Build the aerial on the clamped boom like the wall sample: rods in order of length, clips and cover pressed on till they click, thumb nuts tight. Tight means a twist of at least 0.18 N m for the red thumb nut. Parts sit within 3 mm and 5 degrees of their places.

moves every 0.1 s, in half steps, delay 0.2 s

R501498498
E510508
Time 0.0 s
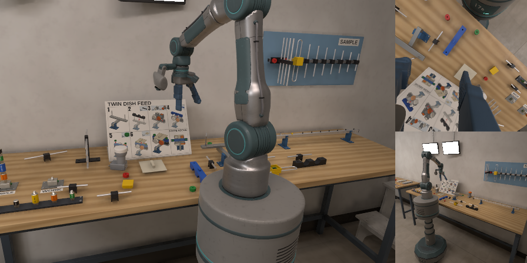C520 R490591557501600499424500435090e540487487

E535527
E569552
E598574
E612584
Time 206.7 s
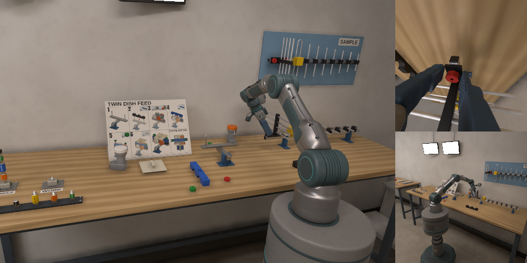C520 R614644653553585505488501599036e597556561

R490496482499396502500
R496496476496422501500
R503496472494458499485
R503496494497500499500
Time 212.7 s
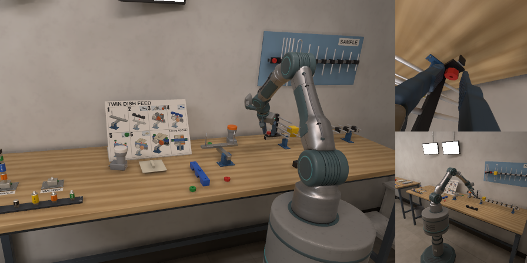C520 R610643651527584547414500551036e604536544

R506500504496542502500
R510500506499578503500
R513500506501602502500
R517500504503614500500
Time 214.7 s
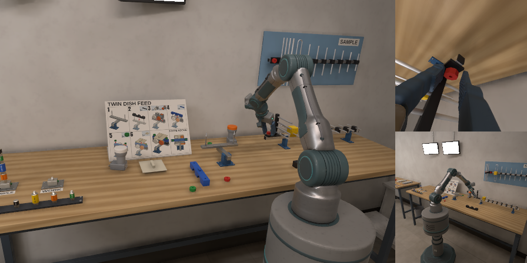C520 R610643654531583545419499559036e602538546

R504498500496520502500
R509500505496556502500
R512500505498588501500
R515500504500608500500
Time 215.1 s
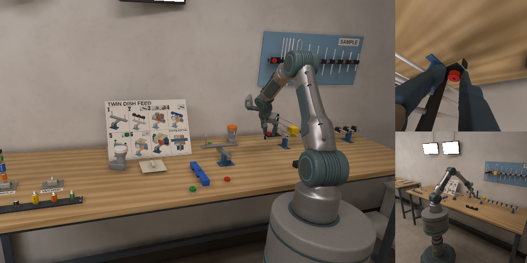C520 R610643650529585545415500553026e605534542

R519500504501616501500
R521500500503614499497
R520500496503604499497
R521500494504592498497
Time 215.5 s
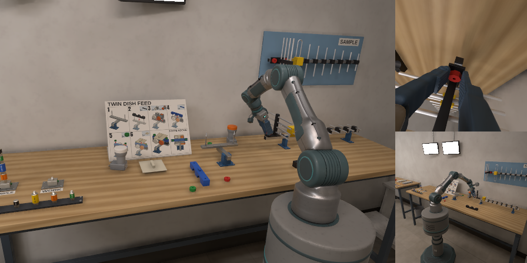C520 R613643652551585509480502598025e598549556

R517500492504564498497
R512500492503532497511
R509500496503492497500
R505500502501456497500
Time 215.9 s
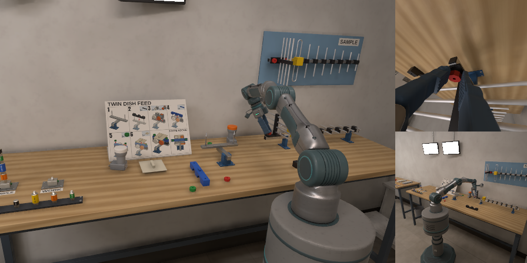C520 R614643652549585479537501593025e599573571

R493496505502426499500
R484496504502408500500
R482496500502398500500
R482496494502390500500
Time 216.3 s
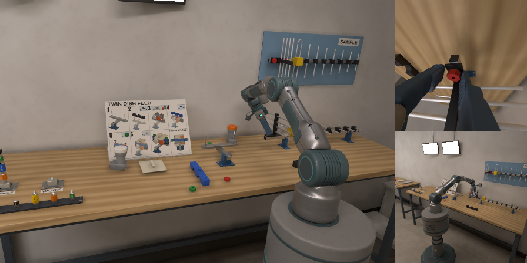C520 R615643652553585499500501600036e598563565

R485496489499388502500
R488494481497394501500
R495494473496418499500
R502496472494454499500
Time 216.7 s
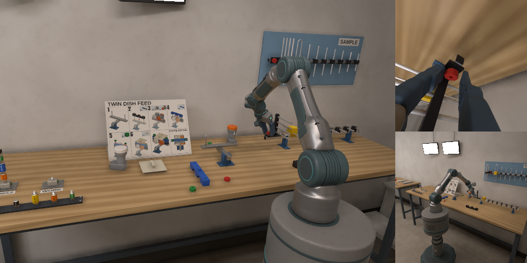C520 R611643653536584541426499567036e601540548

R503498494496496502486
R506502504496536502500
R510500506498570501500
R513498506500596500500
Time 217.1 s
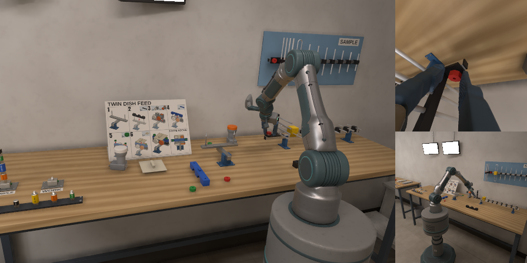C520 R610643650526585547412500548035e606533542

R515498505501612502500
R519498502503616500500
R519498498503610499496
R519498496502598498500
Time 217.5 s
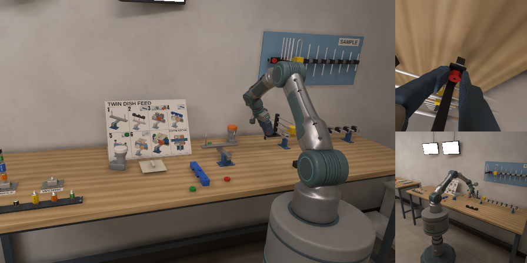C520 R612643651550585516467501594025e599546553

R518498494504582498500
R513498494504552497500
R511498494503526497511
hold
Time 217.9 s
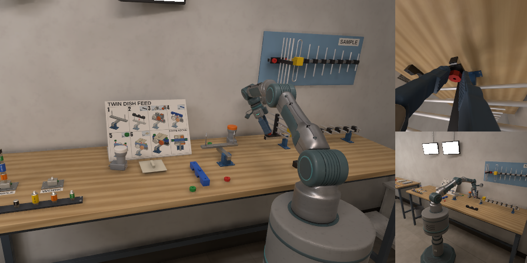C520 R615643651549585481534501594025e599571569

hold
hold
hold
R502498499500500500500
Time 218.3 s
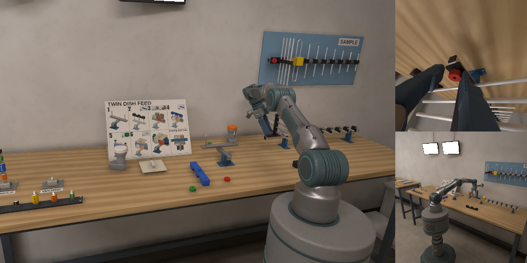C520 R616643651548585478541500591036e599576572

R502498499
hold
hold
hold
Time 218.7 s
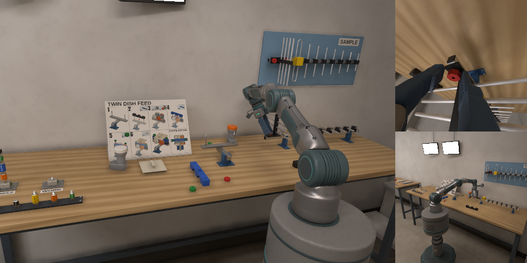C520 R616643652548585478541500591036e599577572

R498498501500474500500
R493498505500444500500
R487494500502420499500
R485494497502406500500
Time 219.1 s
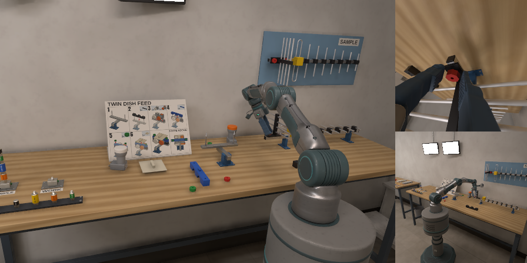C520 R616644653551585485528501596036e599574571

R482494495500396500500
R483496493500390502500
R485496488499392502500
R490494479499398502500
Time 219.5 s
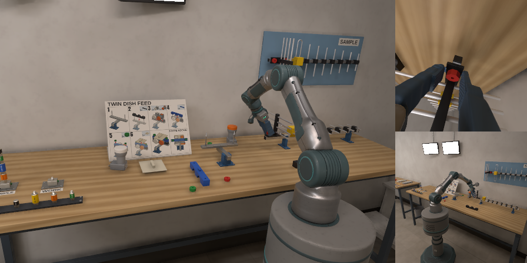C520 R612643653549584523457501590036e598550556

R496494473497426500500
R505496471494462499485
R504498491494504501500
R506502504494542501500
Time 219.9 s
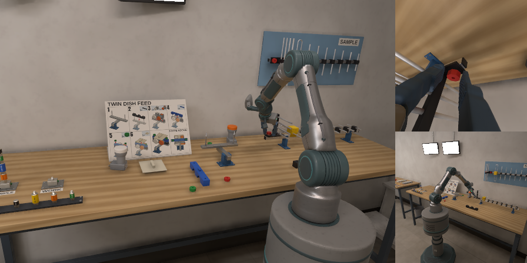C520 R610643650524584549410500545036e605534542

R510502506496578502500
R514502507501602502500
R517502506501614501500
R520504502502616501500
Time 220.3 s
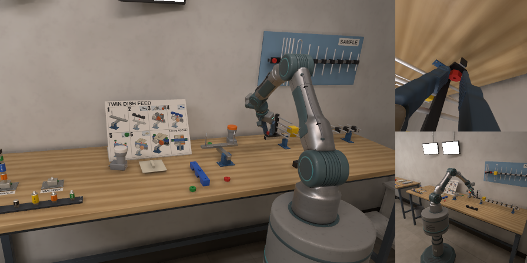C520 R611643651540585534434501575025e602538546

R520504499503608499500
R519504495505596497500
R518504493504576498500
R515504493504546499500
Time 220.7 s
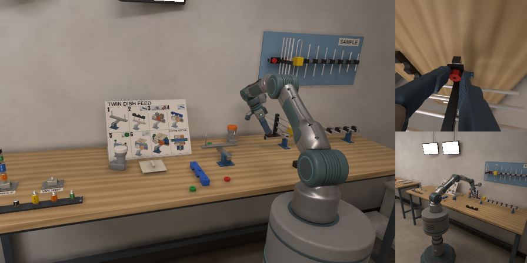C520 R614642652552585493510502599024e598560563

R509504497504510499512
R505504502503470497500
R500504506503438497500
R489496504504416499500
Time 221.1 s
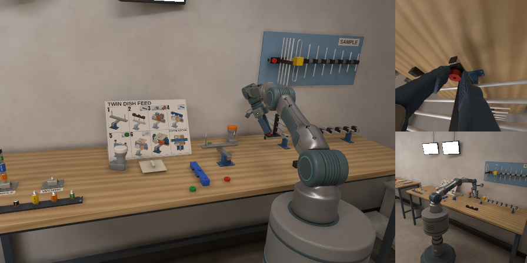C520 R615643652549585481533501594032e599575571

R484494498502402500500
R482494494500392500500
R483496492500388500500
R485496484499392502500
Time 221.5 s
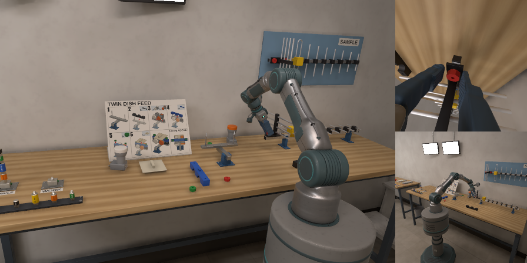C520 R613643653551584516468501595036e598553559

R491494475496406502500
R500496472494440499500
R504496486496478500486
R504502500496520502500
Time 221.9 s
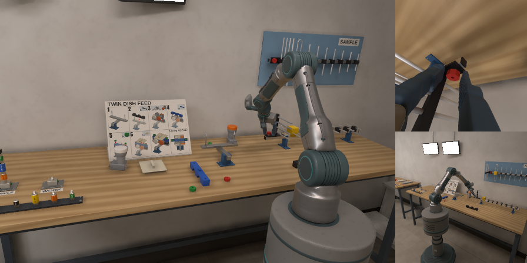C520 R610643650526584548412500547036e604535543

R508502503498556501500
R512502505498588501500
R514502505500608503500
R516502504501616501496
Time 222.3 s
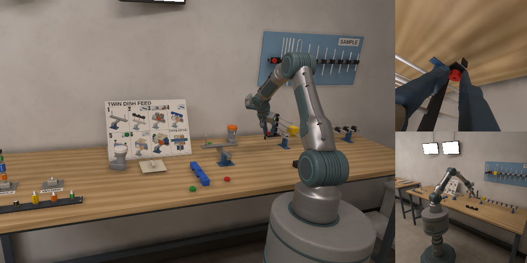C520 R611643651535585540424501565025e604536544

R518502501503614499500
R520502498505604497500
R518502495504592498500
R515502494504564498500
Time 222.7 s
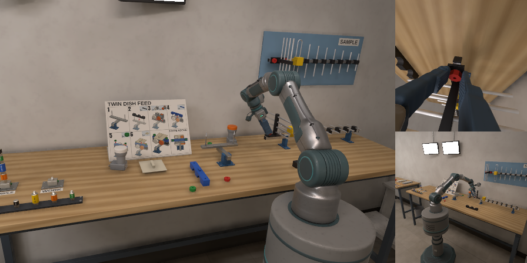C520 R614643652552585498499502600025e598556561

R511502495503532497511
R506502500503494497500
R502502506503458497500
R495498504502426499500
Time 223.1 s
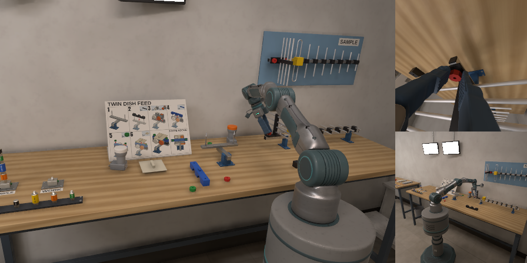C520 R615643651549585479537501593025e599575571

R486494501502408500500
R482494498502398500500
R482496494502390500500
R485496489501388502500
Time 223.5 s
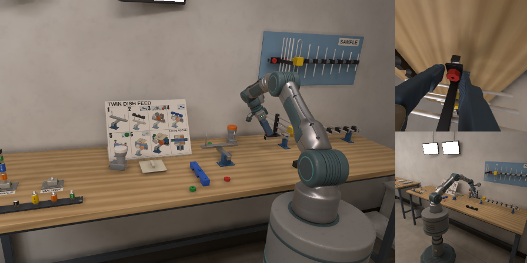C520 R613643653553584510480501598036e598557561

R488496481499394502500
R496496473494418500500
R501496480496454501500
R504500498496496502486
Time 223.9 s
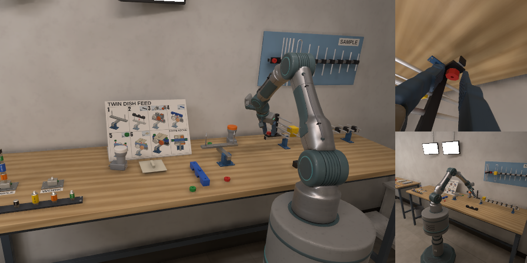C520 R610643651529584546415500553036e603536545

R505500502498536501500
R508500503498570501500
R512498504500596500500
R514498504501612502500
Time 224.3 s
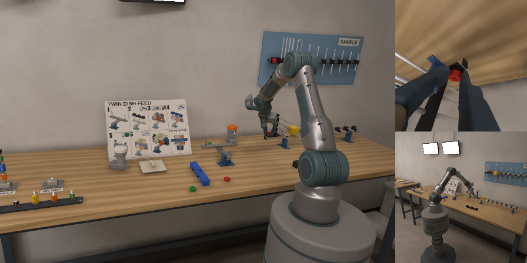C520 R611643650531585543418501558025e605535543

R516498502503616500496
R518498500503610499500
R517500496504598499500
R516500494504582498500
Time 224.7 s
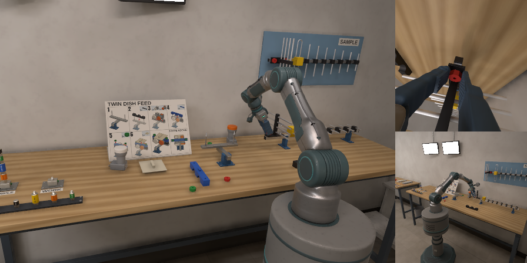C520 R613643652552585505488502599025e598552558

R513500494502552498500
R509500495501526497511
hold
R507500495
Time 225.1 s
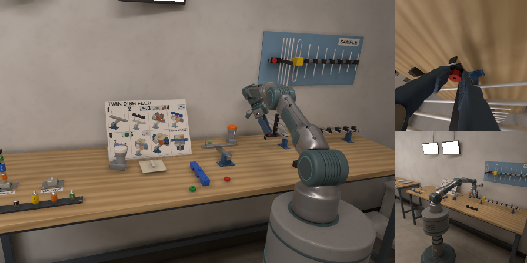C520 R615643651548585479538501593025e599574571

hold
R501498497502500499500
R502498499
R503498501
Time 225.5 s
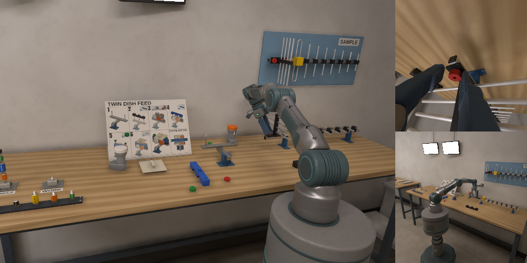C520 R616643651548585478540501592036e599576572

hold
hold
hold
R497496499500474500500
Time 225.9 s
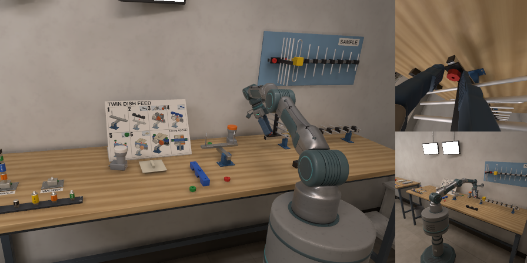C520 R616643652548585478540500592036e599577572

R492496501500444500500
R487494498502420499500
R485494499502406500500
R484494497500396500500
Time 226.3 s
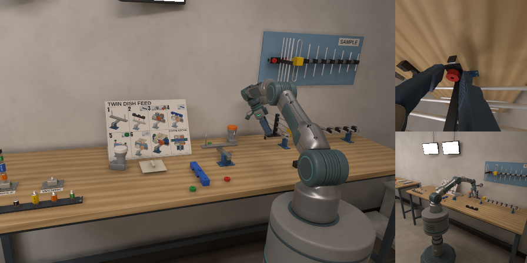C520 R615644653553585492514501599036e598568568

R483496493500390500500
R485496488499390502500
R488496478496396502500
R495494472496424501500
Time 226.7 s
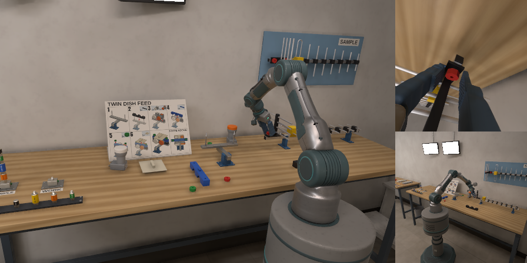C520 R612644653543584534438500578036e599544552

R503496475496462501486
R504498498498504501500
R506502504498542501500
R510502506498576501500
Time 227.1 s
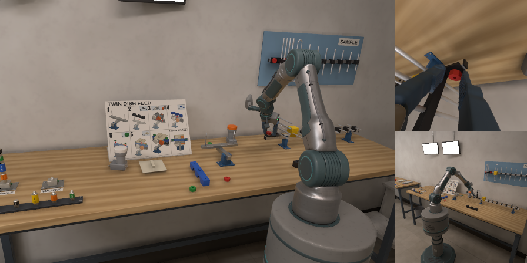C520 R610643650523584549409500542026e606533541

R513502506499602503500
R515502505501614501497
R519504501503618500500
R520504498504610500500
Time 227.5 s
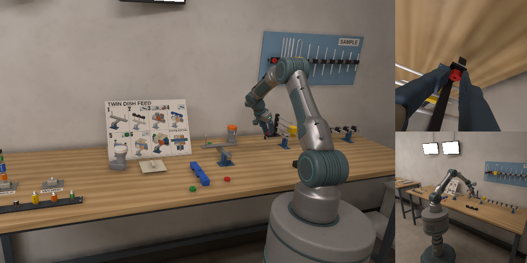C520 R612643651546585525450501587024e600541549

R519504495504598499500
R518504493504576500500
R513504493504546499500
R509504497503510497512
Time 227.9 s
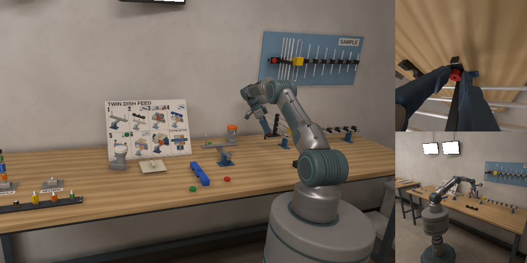C520 R614642652551585485526502597024e598566567

R505504502503470497500
R500502506503438497500
R495502506502416499500
R493502505502402500500
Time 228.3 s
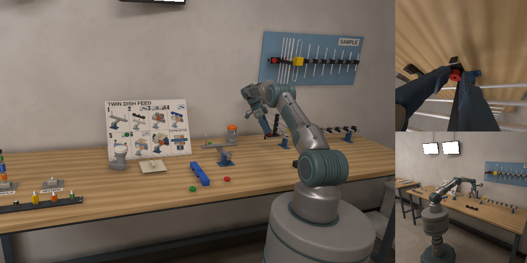C520 R614643652551585488522501598024e598571569

R488500500500392500500
R482494490500388500500
R484492482500392500500
R490492474497404500500
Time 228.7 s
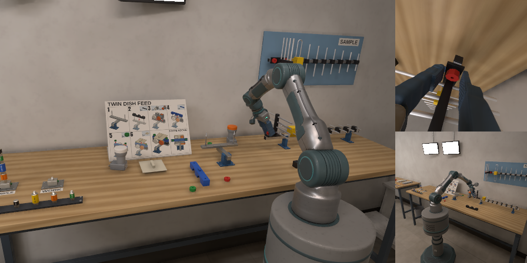C520 R612644653546584527449501586036e599547555

R497492468496438501500
R506496469493476499485
R506498495494520501500
R509502505494558502500
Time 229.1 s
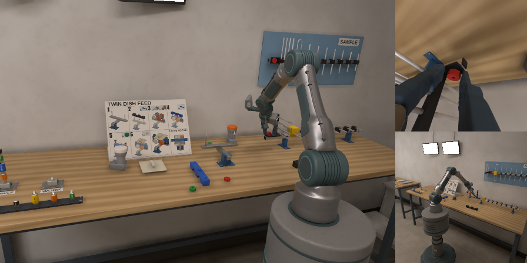C520 R610643650523584550409499542036e606533542

R513502507496588502500
R516502506500608500500
R518502504501616499500
R521502501503614499500
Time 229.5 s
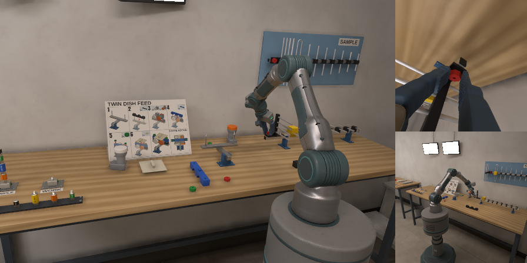C520 R611643651542585531439501580024e602539547

R520502496504604499500
R521502494504592498500
R517502492502564498500
R514502492501534498512
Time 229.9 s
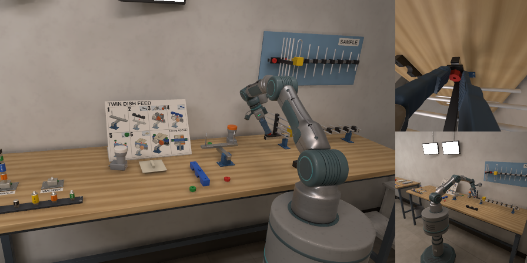C520 R614643652552585490517501599024e598562565

R509502496504494499500
R505502502503456497500
R495498504503426497500
R484496502502408500500
